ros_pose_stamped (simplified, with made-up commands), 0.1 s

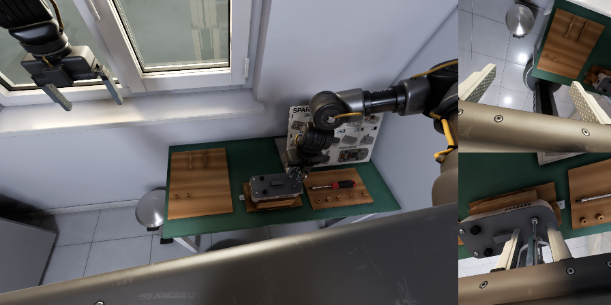R 401 -310 176, 0 0 -100, -7 -100 0, 36. L 531 252 482, 0 0 -100, 0 -100 0, 110. Base. Camera 120 -13 801, 54 -10 -84, -18 -98 0
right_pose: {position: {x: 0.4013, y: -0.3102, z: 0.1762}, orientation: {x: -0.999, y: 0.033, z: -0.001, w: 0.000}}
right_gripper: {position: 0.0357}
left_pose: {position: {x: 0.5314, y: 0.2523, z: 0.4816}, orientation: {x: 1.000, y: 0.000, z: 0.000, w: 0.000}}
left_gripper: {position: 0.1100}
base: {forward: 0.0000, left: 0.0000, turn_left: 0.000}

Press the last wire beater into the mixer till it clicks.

right_pose: {position: {x: 0.4010, y: -0.3101, z: 0.1755}, orientation: {x: -0.999, y: 0.033, z: 0.000, w: 0.000}}
right_gripper: {position: 0.0247}
left_pose: {position: {x: 0.5313, y: 0.2523, z: 0.4814}, orientation: {x: 1.000, y: 0.000, z: 0.000, w: 0.000}}
